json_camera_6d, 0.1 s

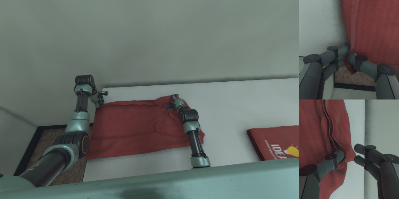R 157 6 793, -14 -32 94, -3 -94 -33, 17, tips 0 -17 146, 12 17 147, -12 16 147. L -331 35 804, 0 54 84, 10 84 -54, 0, tips 0 4 140, 12 -7 144, -12 -7 144. Base. Head -6 54. Camera 710, 0 -58 -81
{"right": {"position": [0.157, 0.006, 0.793], "rotation": [-0.990, 0.069, -0.121, -0.026, -0.944, -0.330], "gripper": 0.017, "thumb": [0.000, -0.017, 0.146], "index": [0.012, 0.017, 0.147], "middle": [-0.012, 0.016, 0.147]}, "left": {"position": [-0.331, 0.035, 0.804], "rotation": [0.995, -0.087, 0.057, 0.104, 0.836, -0.539], "gripper": 0.000, "thumb": [0.000, 0.004, 0.140], "index": [0.012, -0.007, 0.144], "middle": [-0.012, -0.007, 0.144]}, "base": [0.000, 0.000, 0.000], "head": [-0.099, 0.950]}

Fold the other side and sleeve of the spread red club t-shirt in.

{"right": {"position": [0.159, 0.008, 0.800], "rotation": [-0.990, 0.069, -0.121, -0.026, -0.944, -0.328], "gripper": 0.016, "thumb": [0.000, -0.017, 0.146], "index": [0.012, 0.016, 0.147], "middle": [-0.012, 0.016, 0.147]}, "left": {"position": [-0.331, 0.035, 0.804], "rotation": [0.995, -0.087, 0.057, 0.104, 0.836, -0.539], "gripper": 0.000, "thumb": [0.000, -0.013, 0.130], "index": [0.012, 0.010, 0.136], "middle": [-0.012, 0.011, 0.135]}, "base": [0.000, 0.000, 0.000], "head": [-0.100, 0.950]}
